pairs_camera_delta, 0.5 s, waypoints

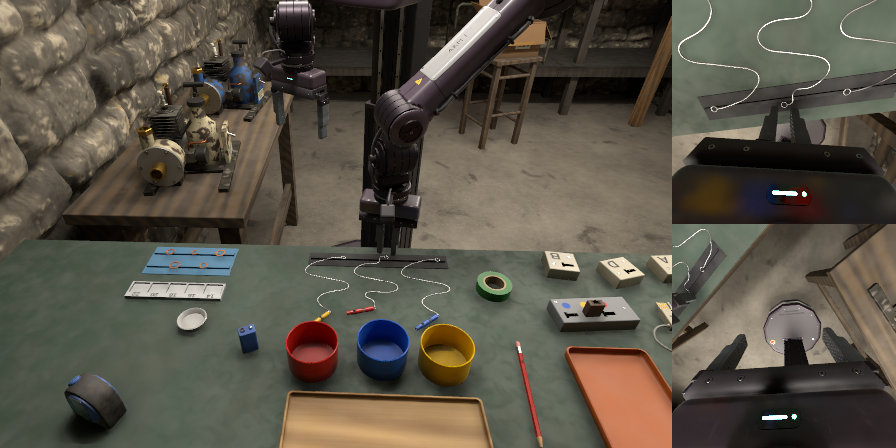R -76 -213 930, 1 81 59, -79 -35 50, 110. L 104 48 878, 1 81 59, -96 -15 22, 17. Camera 577, -1 -81 -59

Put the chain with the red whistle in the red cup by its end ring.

R: position x=+0 y=+0 z=+0 rotation rx=-0.1 ry=+0.0 rz=+0.0 | L: position x=+0 y=+8 z=+3 rotation rx=+0.0 ry=-0.1 rz=+0.0
